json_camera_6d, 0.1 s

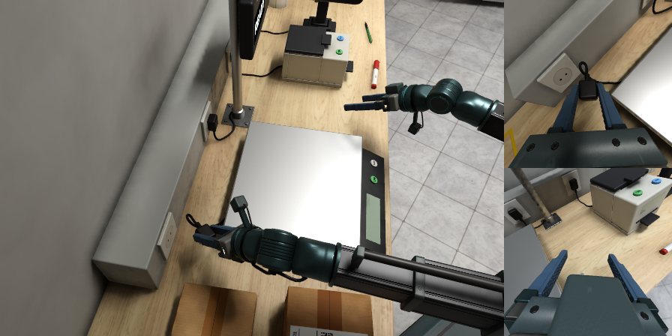R 299 -184 1100, -65 -6 76, 72 -37 59, 80. L -102 147 876, -62 1 79, 74 -34 58, 35. Camera 887, 1 -59 -81
{"right": {"position": [0.299, -0.184, 1.100], "rotation": [-0.245, -0.926, -0.288, 0.720, -0.373, 0.586], "gripper": 0.080}, "left": {"position": [-0.102, 0.147, 0.876], "rotation": [-0.273, -0.941, -0.202, 0.739, -0.339, 0.582], "gripper": 0.035}}

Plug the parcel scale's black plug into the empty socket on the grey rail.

{"right": {"position": [0.299, -0.184, 1.100], "rotation": [-0.245, -0.926, -0.288, 0.719, -0.373, 0.586], "gripper": 0.080}, "left": {"position": [-0.100, 0.142, 0.876], "rotation": [-0.020, -1.000, 0.024, 0.758, 0.001, 0.653], "gripper": 0.000}}
